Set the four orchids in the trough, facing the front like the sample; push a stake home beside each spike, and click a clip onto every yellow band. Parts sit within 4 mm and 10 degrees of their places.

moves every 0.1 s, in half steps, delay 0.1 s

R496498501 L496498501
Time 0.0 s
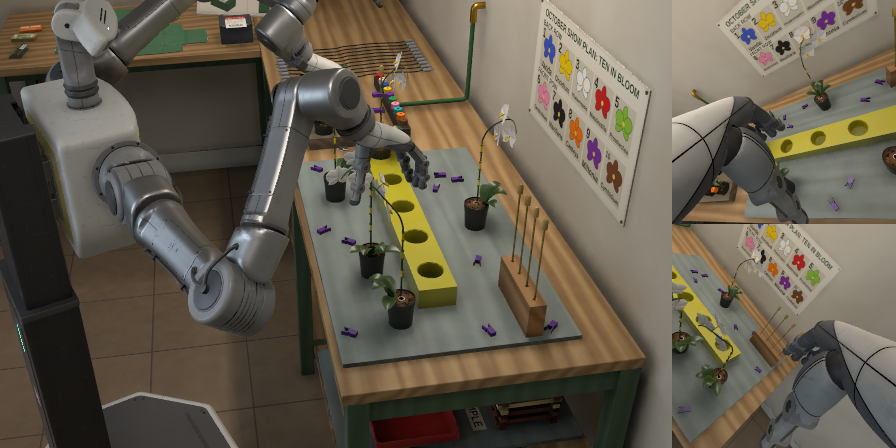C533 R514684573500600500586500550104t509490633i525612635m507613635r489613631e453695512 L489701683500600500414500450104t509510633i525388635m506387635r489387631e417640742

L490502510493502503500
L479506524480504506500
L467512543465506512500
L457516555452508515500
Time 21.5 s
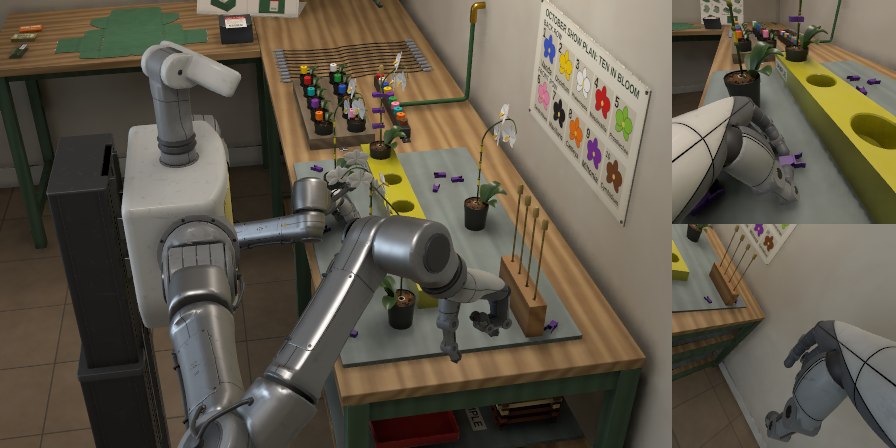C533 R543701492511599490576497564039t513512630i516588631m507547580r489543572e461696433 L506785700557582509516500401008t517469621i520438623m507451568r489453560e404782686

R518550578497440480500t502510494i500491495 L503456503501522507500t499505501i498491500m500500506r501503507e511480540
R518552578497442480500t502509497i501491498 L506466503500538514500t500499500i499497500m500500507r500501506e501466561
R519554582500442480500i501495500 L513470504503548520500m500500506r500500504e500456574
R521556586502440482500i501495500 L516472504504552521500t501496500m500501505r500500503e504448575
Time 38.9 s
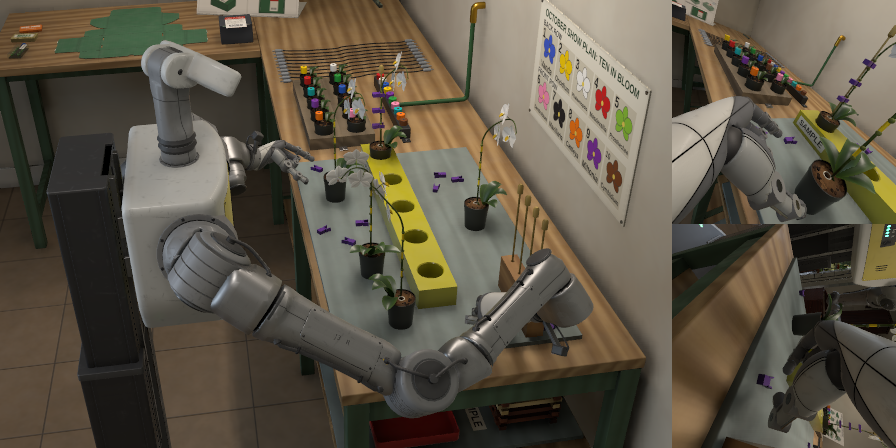C533 R571778596503571570400500505015t516529622i518572623m507547581r489543572e526741512 L473766737586550491489500401062t510502634i516395636m507453580r489457571e351758676

hold
hold
hold
L513504493t500498500i500503500
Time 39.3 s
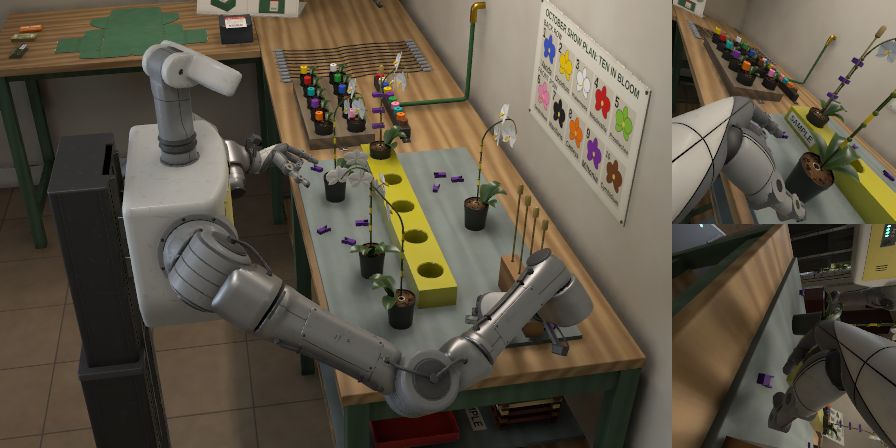C533 R571778596503571570400500505015t516529622i518572623m507547581r489543572e526741512 L475767735587547487486500401063t510503634i516395636m507453580r489457571e350758674

L530512490t501495500i500506500
L545516489501502501500t501492500i500504500
L552516490t500497500i500503500
L552514490t500497500i500503500
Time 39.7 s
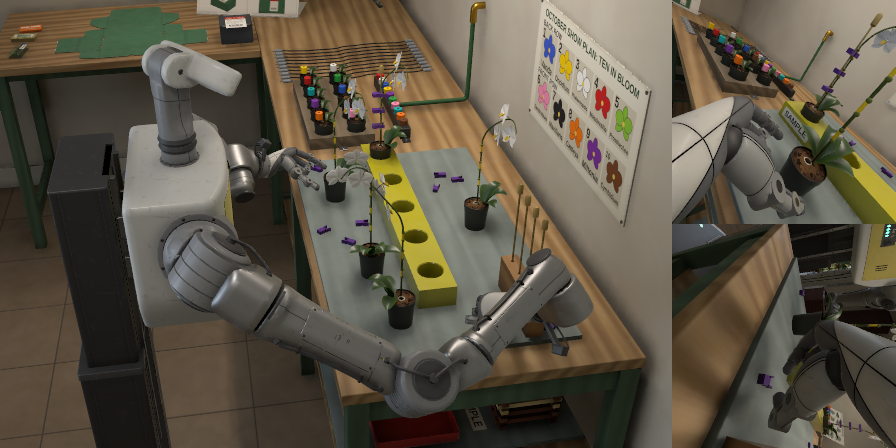C533 R571778596503571570400500505015t516529622i518572623m507547581r489543572e526741512 L482769733587547487485500401054t511497634i516400636m507453580r489457571e356763675

L544508490t500498500
L530502493t500501500i500499500
L516500496t500490500i501510500m500500498r500500499
Lt501475498i502525499m500500496r500500497
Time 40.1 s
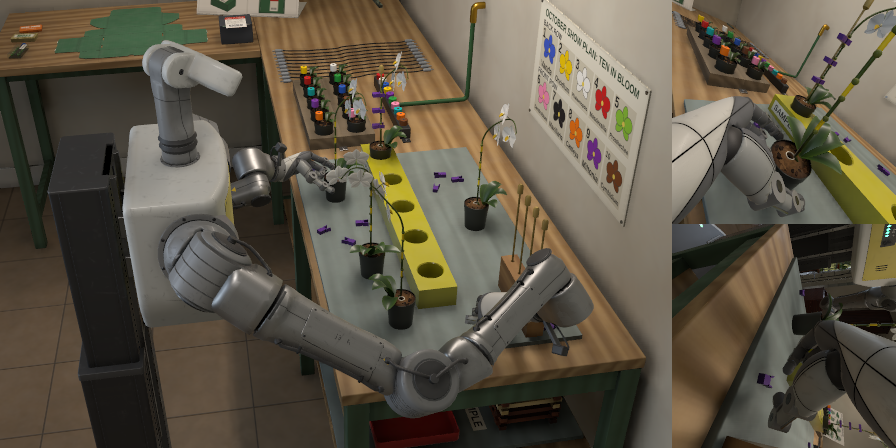C533 R571778596503571570400500505015t516529622i518572623m507547581r489543572e526741512 L490771732587547487485500401052t511496634i516402636m507453580r489457571e365770676

Lt502461494i503539494
Lt499508500i500491500m500500502r500500501
Lt498513499i499486499
Lt498515499i499484499
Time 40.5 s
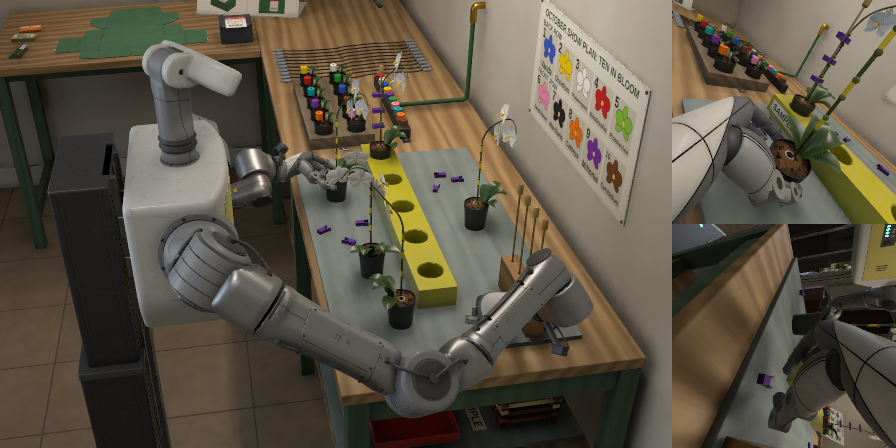C533 R571778596503571570400500505015t516529622i518572623m507547581r489543572e526741512 L491771732587547487485500401036t513485634i517413636m507453579r489457570e366770676

Lt499508499i500493499
Lt500499500i500501500
L500498497t502492496i500507498
L503498497t502493497i500507497
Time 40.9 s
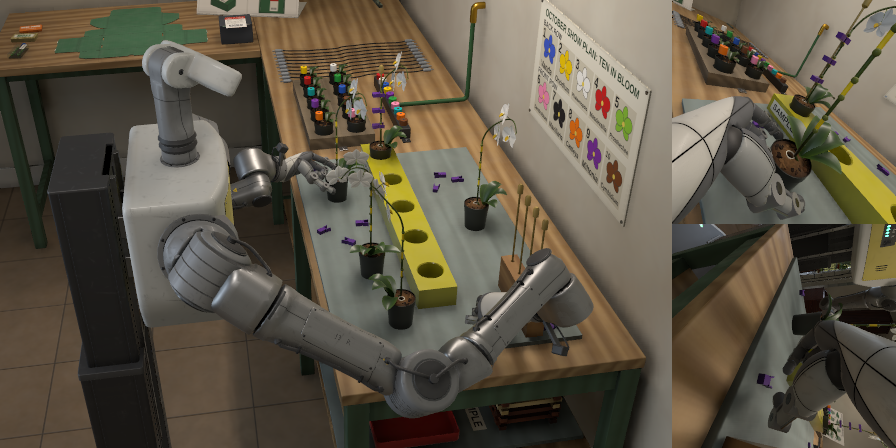C533 R571778596503571570400500505015t516529622i518572623m507547581r489543572e526741512 L491771732587547487485500401051t511495633i516403635m507453580r489457571e366770676

L503498497t502494495i500506495
Lt501495495i500505495
Lt501495495i500505495
Lt501496495i500505495
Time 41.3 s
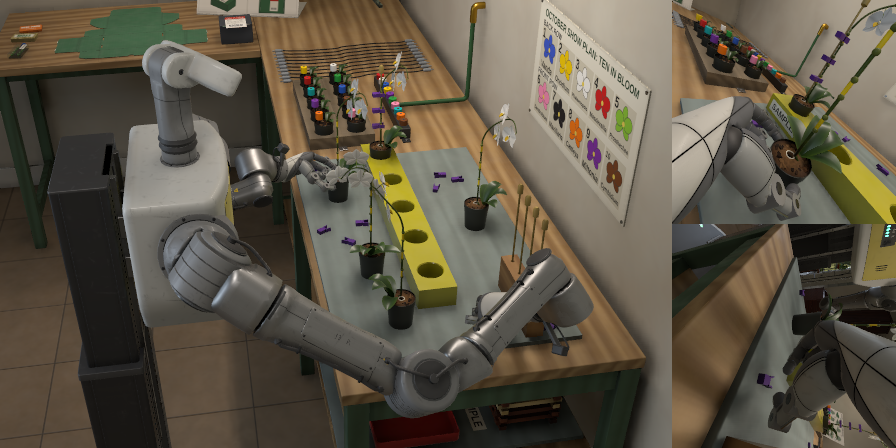C533 R571778596503571570400500505015t516529622i518572623m507547581r489543572e526741512 L491771732587547487485500401036t513485626i516413628m507453580r489457571e366771677

Lt501497496i500505495
Lt500498501i500502500
L499488499t500496503i501505502m500500498r500500498
L499474499t500491502i501509501m500500496r500500497e496488521
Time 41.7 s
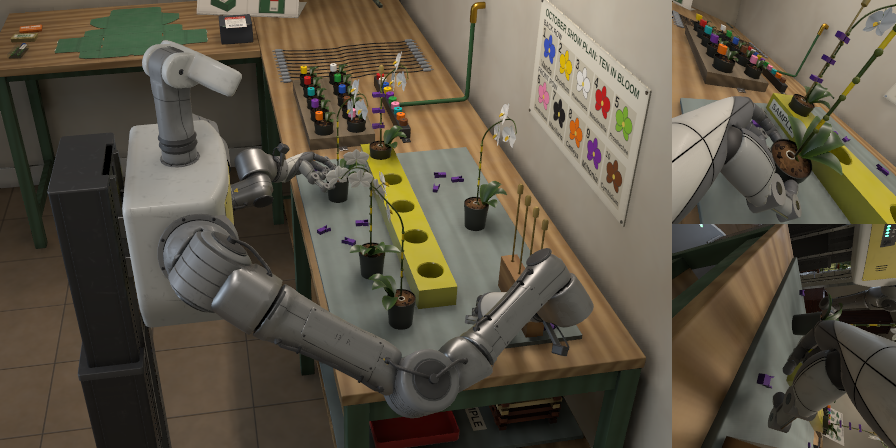C533 R571778596503571570400500505015t516529622i518572623m507547581r489543572e526741512 L491771732587547487485500401034t514484625i516415626m507453580r489457571e366771677

L501462493500502500500t500490500i501510499r500500497e496484530
L509456486500506500500t500490497i501508497m500500497r500500497
L523456469500510500500t500495498m500500497r500500497
L538460448500512500500t500492495i501508495m500500497r500500497
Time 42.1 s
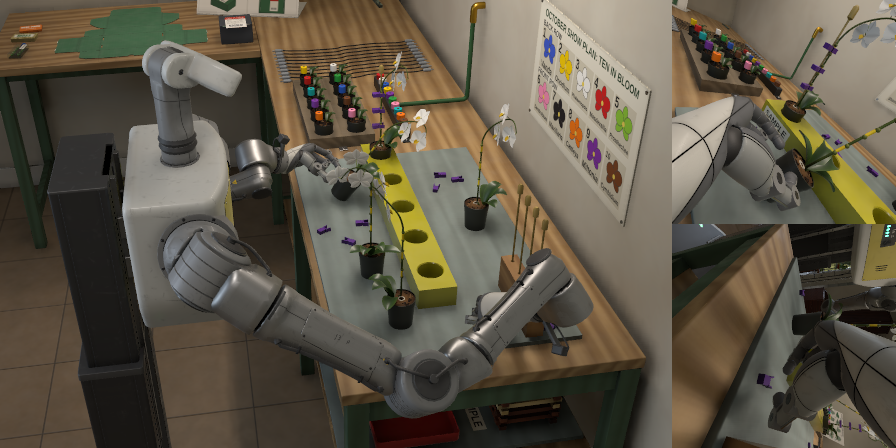C533 R571778596503571570400500505015t516529622i518572623m507547581r489543572e526741512 L494763729586547483481500402018t516473624i518425624m507453575r489456567e366767683

L547464437500514500500t499508498i501506499m500500505r500500505
L531478455t499506499
L510490482t499503500i500502501r500500505
Lt501495500i500504501
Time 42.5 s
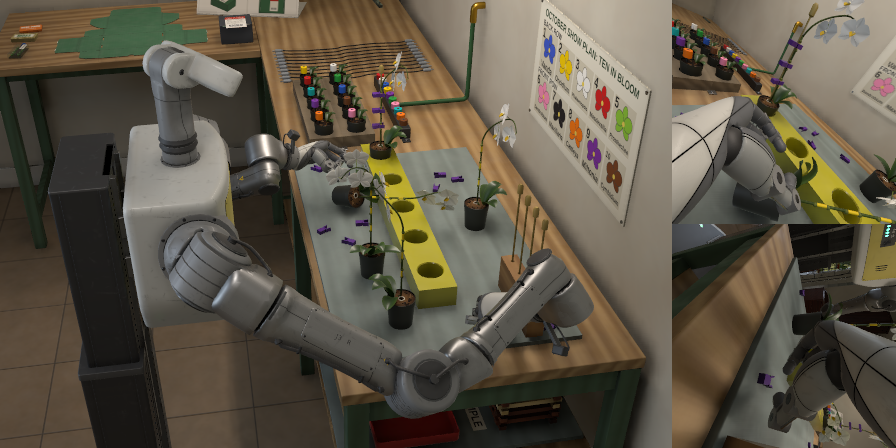C533 R571778596503571570400500505015t516529622i518572623m507547581r489543572e526741512 L500758720585548478475500403019t515477622i518431623m507453580r489457571e371769686

hold
Lt501495500i501504500
Lt501495500i501505500
Lt501495500i501505500
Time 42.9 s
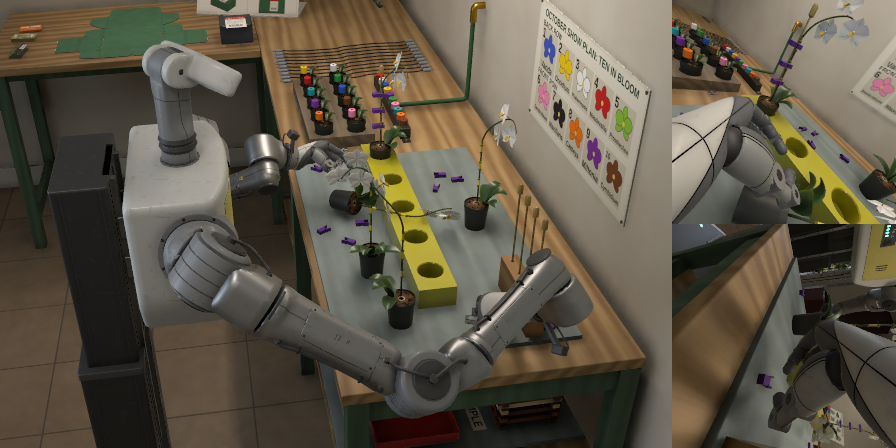C533 R571778596503571570400500505015t516529622i518572623m507547581r489543572e526741512 L500758720585547478475500403011t516471622i519435624m507453580r489457571e371769687

Lt501495500i500505500
Lt501495500i500505500
Lt501495500i500505500
Lt501495500
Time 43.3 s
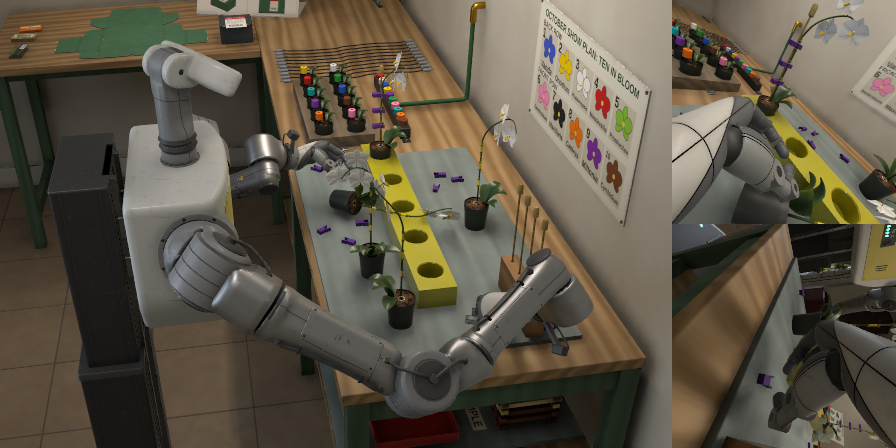C533 R571778596503571570400500505015t516529622i518572623m507547581r489543572e526741512 L500758720585547478475500403002t517465622i519442624m507453580r489457571e371769687

Li499495500
L484488504501506504500t500502500i499490500
L465478513506514511500t499507500i499488500
L448466521511524520500t499510500i499488500
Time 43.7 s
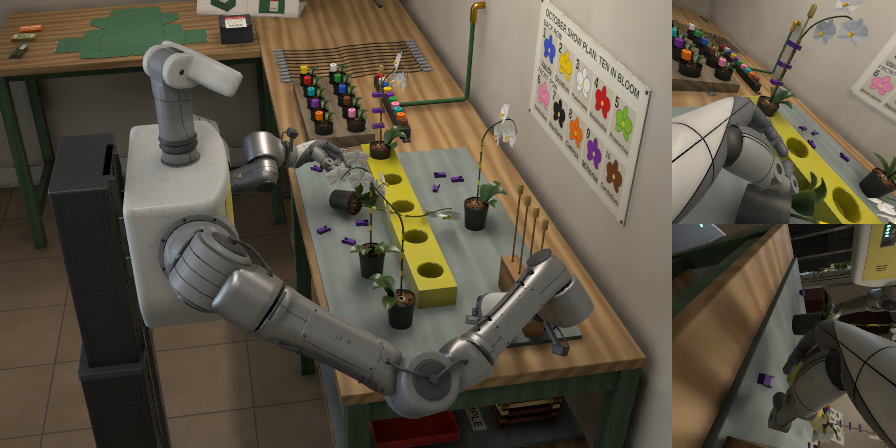C533 R571778596503571570400499505015t516529622i518572623m507547581r489543572e526741512 L497757722582551475471500404004t517464622i519435624m507453580r489457571e366762692

L438460525515534524500t498511500i498489499
L438458525522542526500t498511500i498489499
L442460521527544524500t498511501i498489501
L455468514527540521500t498511504i499489504
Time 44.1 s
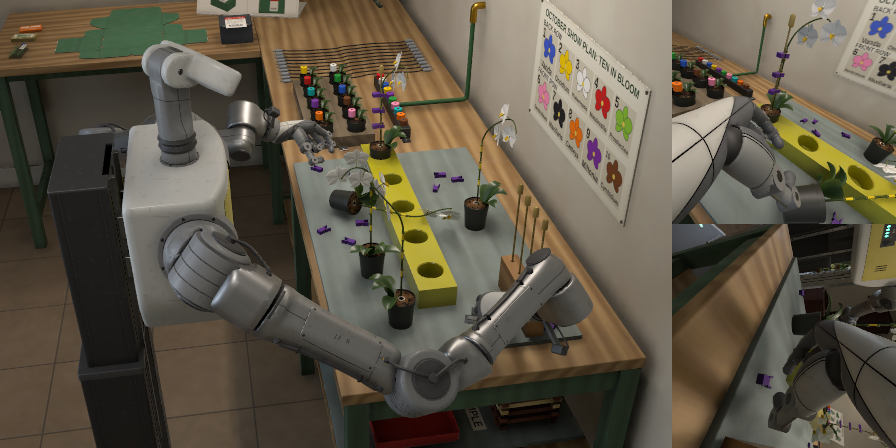C533 R571778596503571570400500505015t516529622i518572623m507547581r489543572e526741512 L484750727563569464445506417025t515477622i517421624m507453580r489457571e350722708

L466476508523534517500t498511507i500489507e490362527
L474482508521528513500t497512510i500493509e497422511
L475482508521526510500t497511507i500492507e499466501
L473484507523528509500t498510504i500489505e496492496
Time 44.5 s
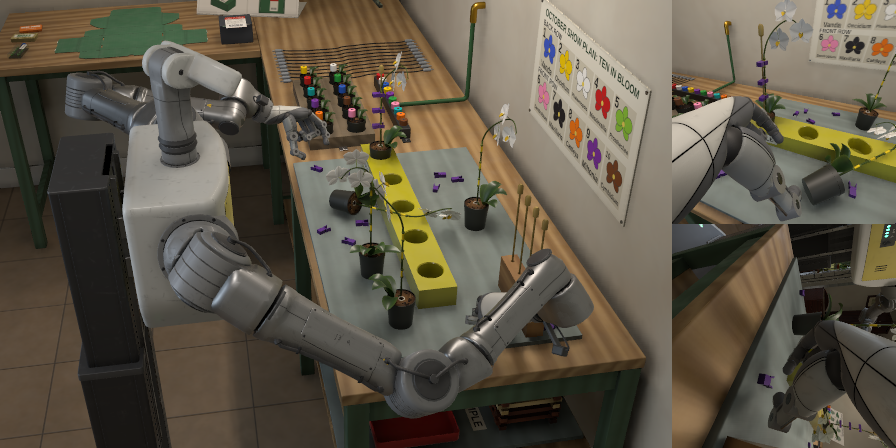C533 R571778596503571570400499505015t516529622i518572623m507547581r489543572e526742512 L477746729547581464427512433046t512492633i516408634m507453580r489457571e348701711

L472484503525532509500t498510501i500488502e494502494
L472486503528536509500t499508500i500491500e497502497
L473486504532538507500e497506497
L473488504534540506500e500520497
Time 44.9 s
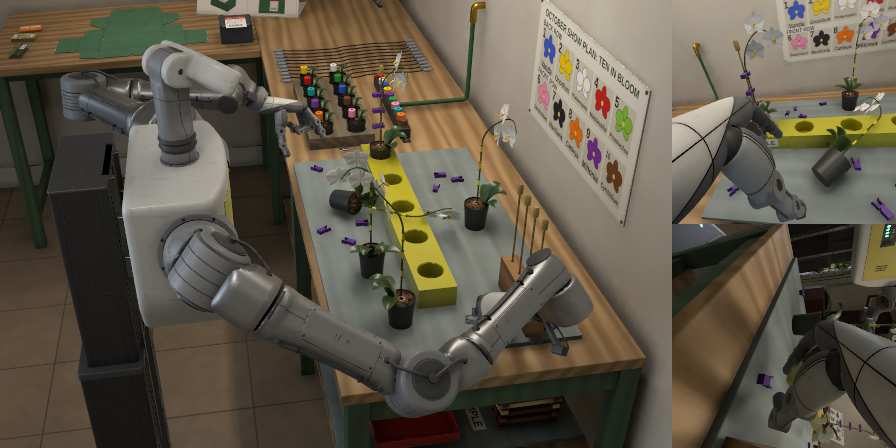C533 R571778596503571570400500505015t516529622i518572623m507547581r489543572e526741512 L472744730535589469414518452061t510502634i516396635m507453580r489457571e347701710

L470492501535542504500e497546492
L472494500538544502500e504572490
L472498497538544499500e511596486
L473504496538544496500e520604483
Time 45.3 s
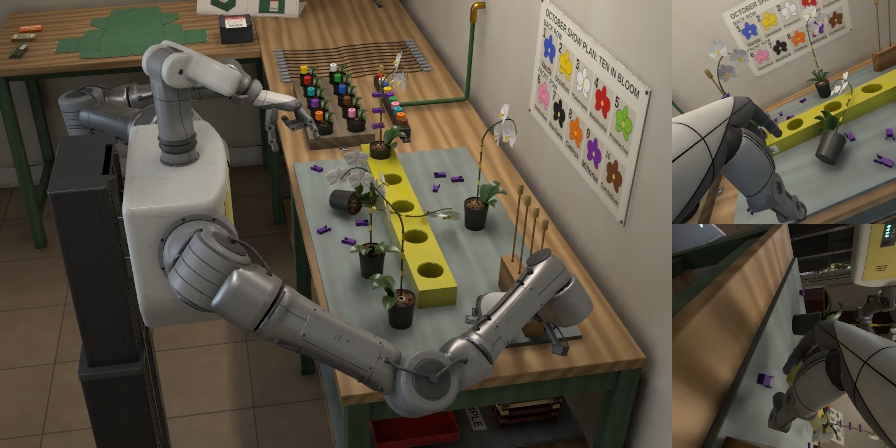C533 R571778596503571570400500505015t516529622i518572623m507547581r489543572e526741512 L466743731527595485404525486063t510503634i516395635m507453580r489457571e346711707

L476508493538546493500e514580483
L477514491540546492500e507548484
L479520490540546492500
L483524489538544487500
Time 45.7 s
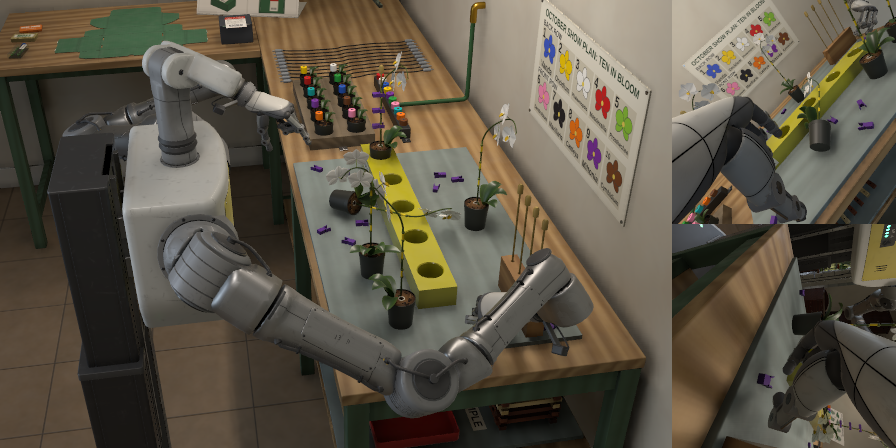C533 R571778596503571570400500505015t516529622i518572623m507547581r489543572e526742512 L461746731530595503407528525063t510503634i516395635m507453580r489457571e348727703

L485530487538544485500
L490536484540544483500
L494540483540542483500
L503544480541540482500
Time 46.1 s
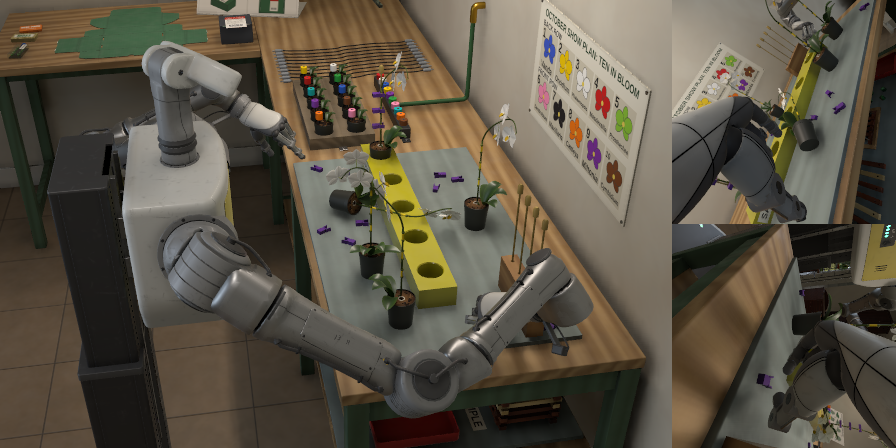C533 R571778596503571570400500505015t516529622i518572623m507547581r489543572e526742512 L460752729544588518424526560063t510503634i516395635m507453580r489457571e347736697

L511546480543538480500
L521544482544534476500
L528540483545530475500
L538536487543526472500e524552470
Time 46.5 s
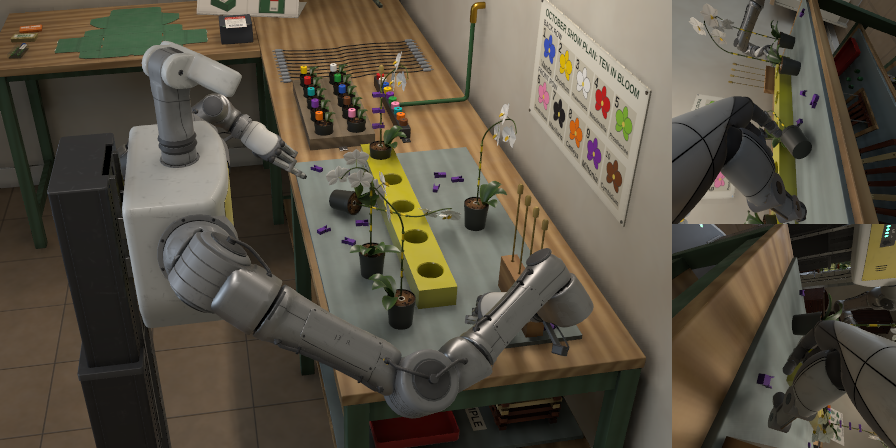C533 R571778596503571570400500505015t516529622i518572623m507547581r489543572e526742512 L465763726565569531448511585063t510503634i516395635m507453580r489457571e350750688

L547530493540524469500e527542482
L544524502530520473500e528534494
L535516507517514480500
L521506504507508490500
